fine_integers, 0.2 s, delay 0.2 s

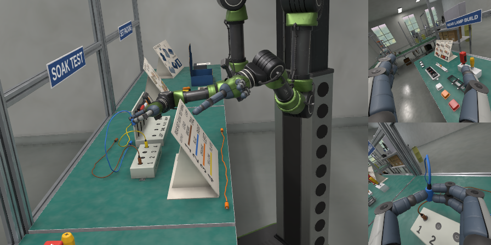R 591 -247 1009, 96 13 -24, 6 -95 -30, 6, tips 0 -12 128, 12 12 129, -12 11 130. L 572 463 1253, 81 58 -7, 50 -75 -43, 126, tips 0 75 145, 12 -74 147, -12 -74 147. Base. Camera 1095 1360 1556, -40 -86 -32, -89 45 -9
59058,-24741,100856,-22641,2067,-17373,594,0,-1155,12783,1151,1188,12920,-1152,1112,13028,57200,46334,125293,-18923,-1631,-15238,12610,0,7516,14544,1151,-7408,14653,-1151,-7408,14653,0,0,0

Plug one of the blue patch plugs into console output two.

58502,-21890,89905,-23118,-3160,-19031,0,0,490,11653,1152,-317,11936,-1152,-590,11830,57179,46351,125287,-18915,-1645,-15250,12610,0,7519,14542,1151,-7410,14652,-1152,-7410,14652,-26,-8,1
